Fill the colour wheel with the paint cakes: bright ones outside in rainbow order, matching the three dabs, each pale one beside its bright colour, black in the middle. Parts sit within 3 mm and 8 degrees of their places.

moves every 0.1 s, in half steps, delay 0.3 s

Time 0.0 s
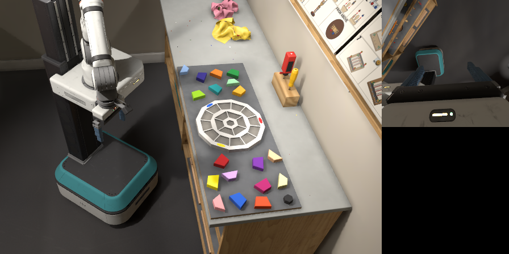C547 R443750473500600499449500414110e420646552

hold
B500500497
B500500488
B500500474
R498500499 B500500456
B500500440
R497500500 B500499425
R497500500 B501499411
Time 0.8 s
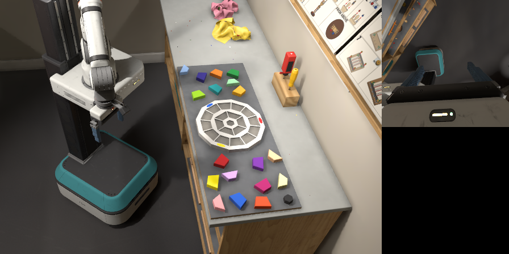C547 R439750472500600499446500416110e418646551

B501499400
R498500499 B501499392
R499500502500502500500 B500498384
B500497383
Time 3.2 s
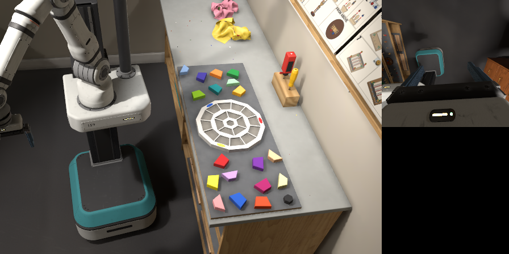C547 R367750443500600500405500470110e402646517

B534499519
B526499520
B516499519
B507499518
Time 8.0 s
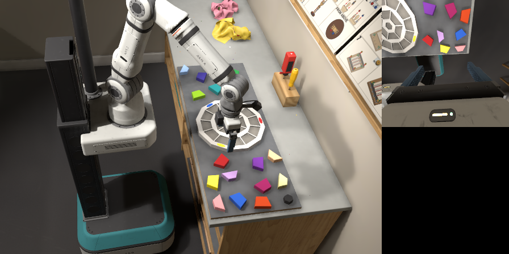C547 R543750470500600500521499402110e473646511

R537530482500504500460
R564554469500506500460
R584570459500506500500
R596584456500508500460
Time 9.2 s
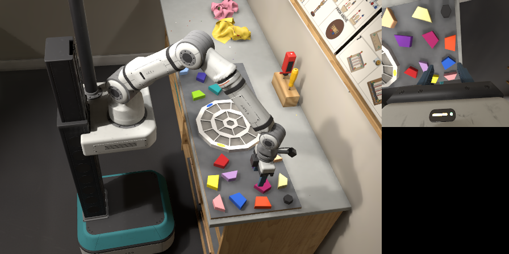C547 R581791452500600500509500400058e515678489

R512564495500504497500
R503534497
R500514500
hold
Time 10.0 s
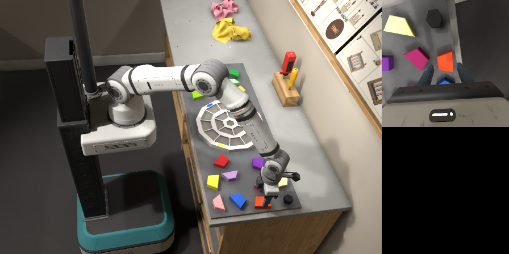C547 R587812449501600500504500400058e525693484

R501540498500502500500
R500542500
R500526500500500500460
R500510500500500500460
R500506500500500500460
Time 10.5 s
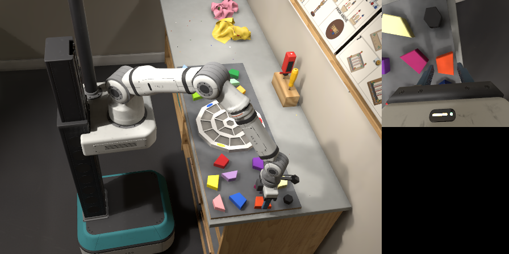C547 R587818448500600500503500400058e526697483

R500502500500500500460
R500502500500500500460
R500502500500500500490
R500500500500500500490
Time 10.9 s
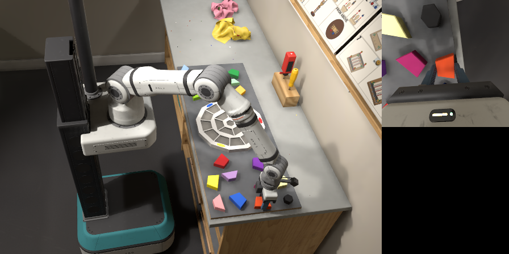C547 R587819448500600500504500400044e527698482

R500500500500500500490
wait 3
R500482500
R499464504500498500500
R499444523500492500500
R499440547500484500500
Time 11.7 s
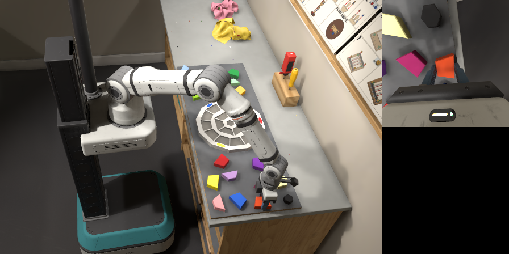C547 R588818448500600500504500400044e527698482

R500452582500470500500
R501472612500458500500
R499488632499452502500
R501496639500450500500
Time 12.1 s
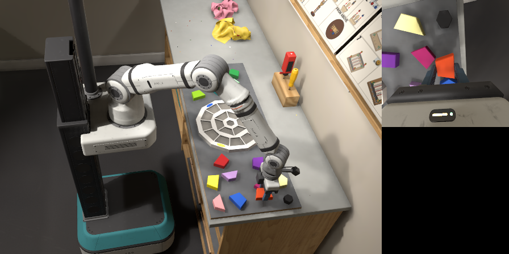C547 R588808457501600500515499401044e524688489

R500498640502450501500
R500498640502448501500
R499500642502448501500
R500500643500448500500
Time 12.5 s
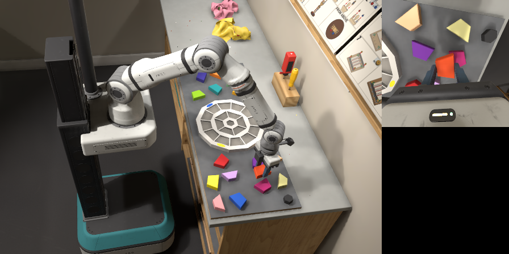C547 R588806485500600499547499412044e525682504

R501500642500448500500
R501500639502450501500
R501502633503452500500
R501504620503456500500
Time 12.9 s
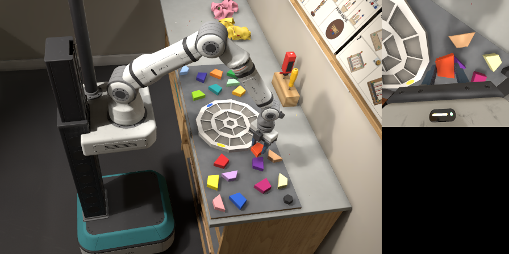C547 R588807514500600499576499435044e525679520

R499508592500466500500
R500510564500478500500
R500512534500488500500
R501508514503494500500
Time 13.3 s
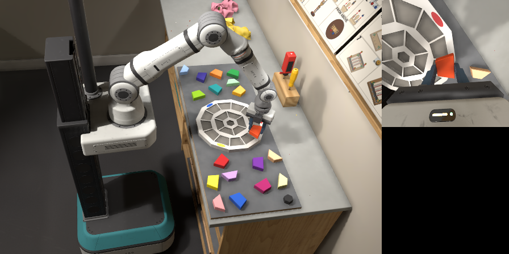C547 R588807536500600499591500459044e526679530

R500504503
R500500500500500500500
hold
hold
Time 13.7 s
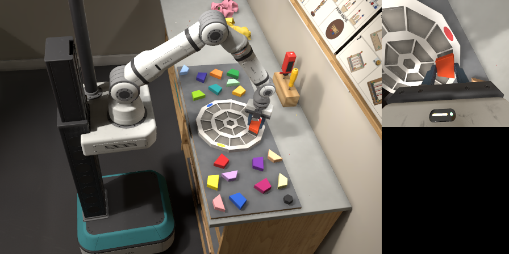C547 R589810542500600500594500466044e527681535

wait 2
R502502501
R503506503
R503512503
R502520501
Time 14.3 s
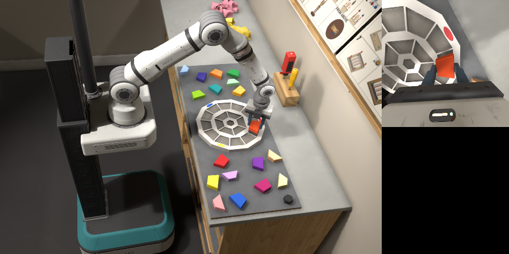C547 R589810543500600499594500466044e527682536

R500524500
R500524500500500500510
R500518500500500500506
R498512499
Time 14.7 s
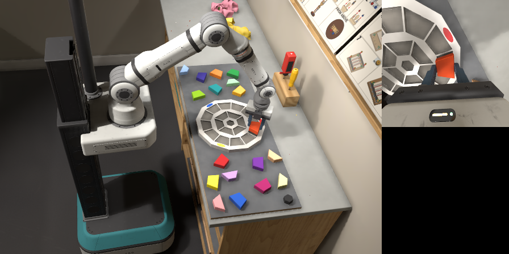C547 R589813543500600499594500466044e529684536

hold
R500500500
hold
hold
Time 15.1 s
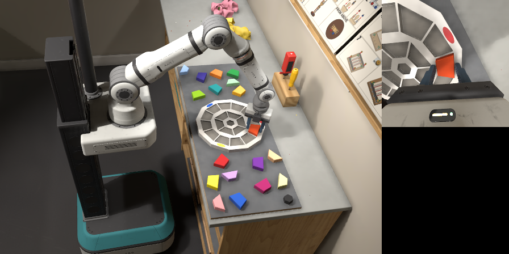C547 R589816543500600499594500466050e530686536

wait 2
R500482500
R500468497500498500500
R499464480501496498500
R498474456500492500509
R500484423500488500500
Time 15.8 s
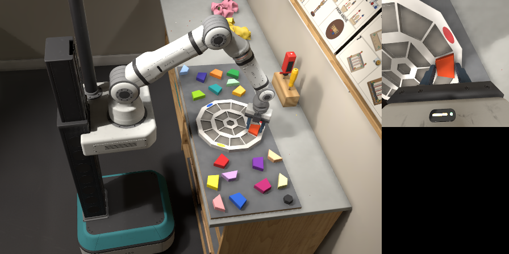C547 R589814543500600499594500466050e529684536

R500492399500484500500
R499496382500482500500
R500496375500480500500
R501500379500480500500
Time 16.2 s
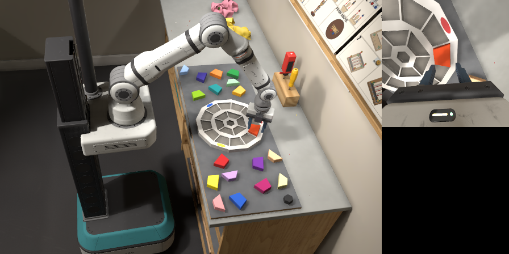C547 R589810532500600500596500472059e527681528

R501506389500482500500
R500514415500486500500
R500518442498490499500
R499518470
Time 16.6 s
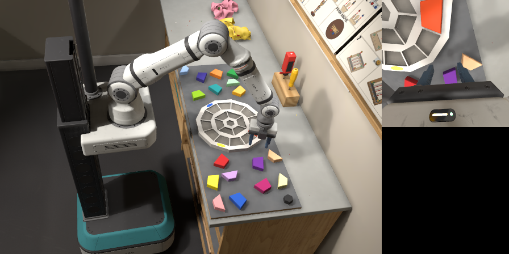C547 R589809508500600500599500486059e527682514

R499514486499498502500
hold
hold
hold
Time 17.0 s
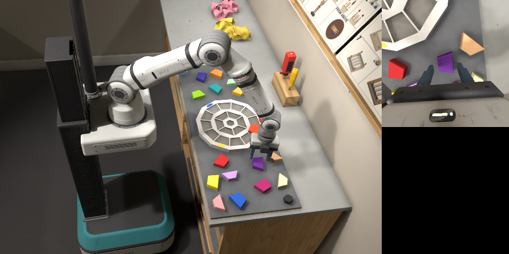C547 R589813497501600500600499492059e528685510

hold
hold
R500516500
R500530500
R500532500
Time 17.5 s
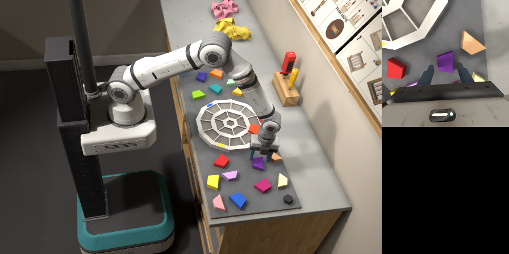C547 R589813497500600500600500492059e528685510

R502522501498500499460
R499512502498500499460
R500506500500500500460
R501500498501500498460
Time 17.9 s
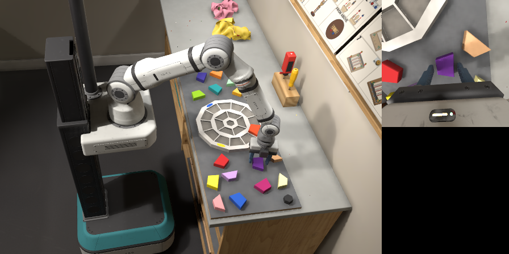C547 R589819497500600499600500492057e531688509

R500500500500500500490
R500500500500500500490
R500500500500500500490
hold
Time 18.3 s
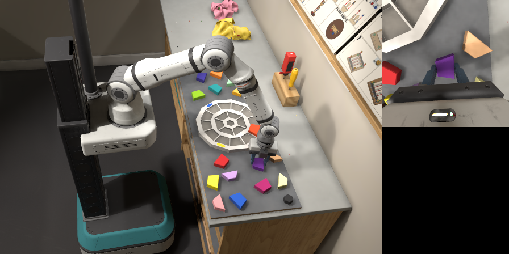C547 R589819497500600499600500492044e531689509

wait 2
R500482500
R499462504500498500500
R496444520500490500500
R490440542500480500500
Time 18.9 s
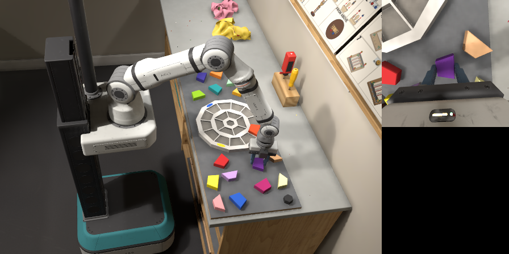C547 R589819497500600499600500492044e531688509

R485452572500468500500
R479470598502456501500
R474488615502448501500
R474496621500444500500
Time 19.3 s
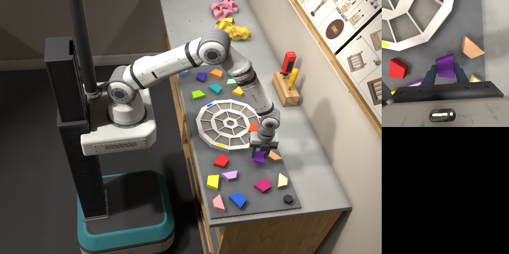C547 R588809502501600499600499501044e525680515

R473498622500444500500
R473500622502444501500
R475500624502444501500
R475500624502444501500
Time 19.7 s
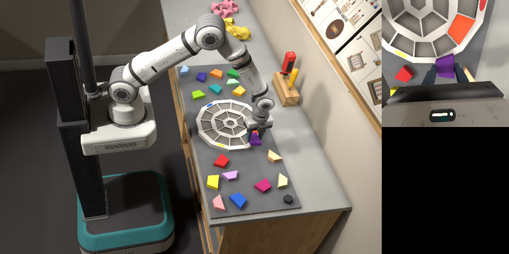C547 R583806526501600499593500537044e523676528

R473500622500444500500
R474500621500444500500
R476502617502446501500
R478504605502452501500
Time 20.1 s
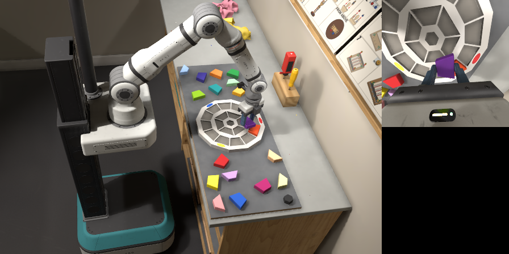C547 R578806551500600499572501570044e520675542

R483508581503464500500
R488510556501474498500
R495510530500486500500
R497508513500494500500
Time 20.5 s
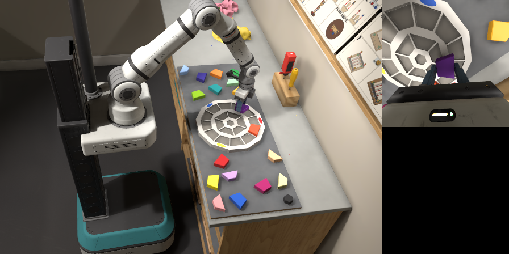C547 R573807573500600499542501591044e518677554

hold
hold
R500500500
R500500500
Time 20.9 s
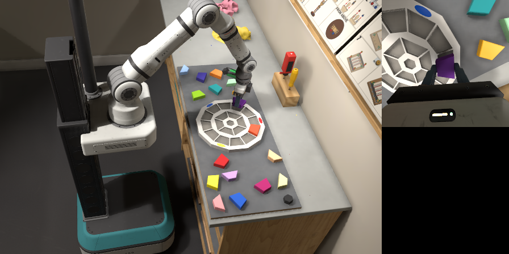C547 R572809579500600499534501594044e518678557

hold
R500506500
R499520502
R499530502
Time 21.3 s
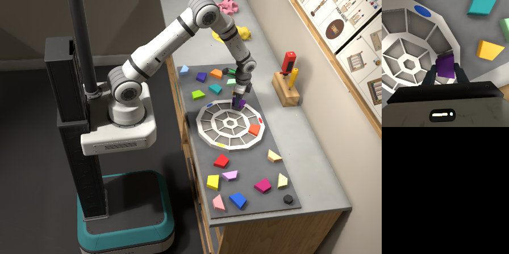C547 R572809579500600499534501594044e518678557

R499530502
R500524500500500500510
R500514500500500500506
R500508500
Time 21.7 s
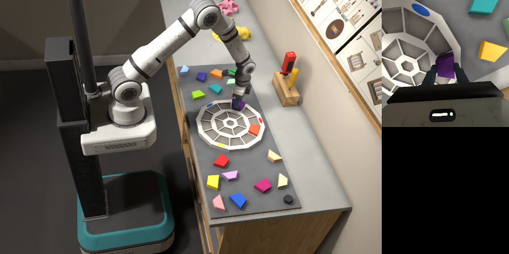C547 R572814580500600499534501594044e521681558

hold
hold
hold
hold
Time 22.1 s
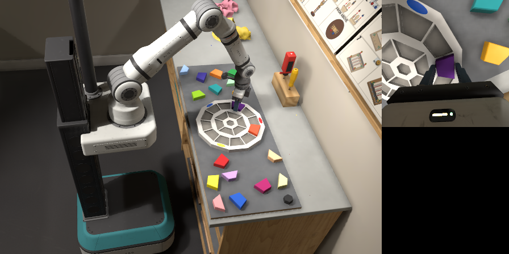C547 R572817580500600499534501594050e522683558

hold
R500482500
R500468503
R500464518
R500472540500500500509
R502482571500502500500
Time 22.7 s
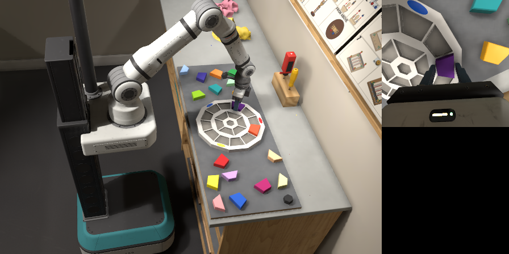C547 R572814580500600499534501594050e520681558

R502490595
R502498610500504500500
R501500618
R500502619500504500500
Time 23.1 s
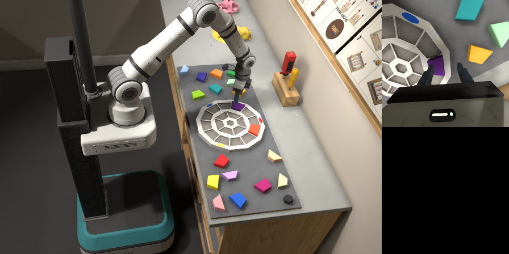C547 R572810590500600499535501594059e518680561

R501500620
R503500619503504500500
R503500619503504500500
R502504613500504500500
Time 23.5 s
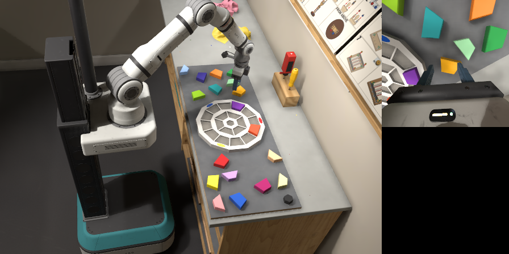C547 R573810616500600499537501593059e516689576

R502508602
R501514578500502500500
R501516554503502500500
R501516530
